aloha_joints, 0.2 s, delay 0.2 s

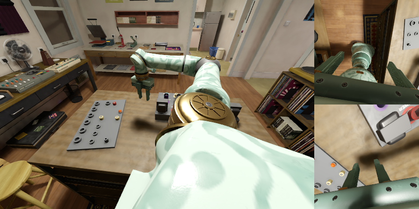R joints 104 100 -98 104 -128 112 64, 310 -560 171, -1 -1 -100, -99 12 0, 38. L joints 135 10 -104 87 164 -107 104, 409 13 376, 0 0 -100, 0 -100 0, 110. Torso joints 378. Base. Head -72 39. Camera 74 -73 548, 24 -74 -63, -95 -31 0
[2.363, 0.178, -1.820, 1.510, 2.855, -1.862, 1.820, 1.00, 1.817, 1.750, -1.712, 1.809, -2.235, 1.951, 1.117, 0.34, 0.378, 0.000, 0.000, 0.000, -1.257, 0.682]

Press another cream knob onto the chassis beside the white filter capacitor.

[2.362, 0.178, -1.820, 1.509, 2.855, -1.862, 1.819, 1.00, 1.738, 1.449, -1.776, 1.631, -2.111, 1.747, 1.327, 0.34, 0.378, 0.000, 0.000, 0.000, -1.256, 0.682]
